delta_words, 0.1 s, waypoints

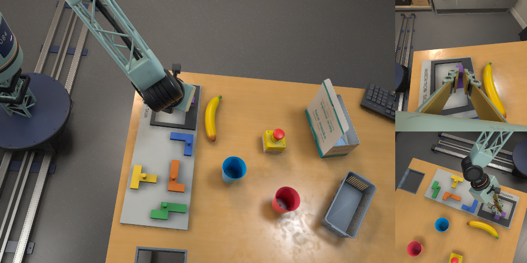R 27 989 665, 19 83 53, 94 0 -34, 14. Camera 1057, 7 88 46, 100 -8 0

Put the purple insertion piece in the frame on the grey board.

R right 1 down 6 near 2 cw 1 close 13
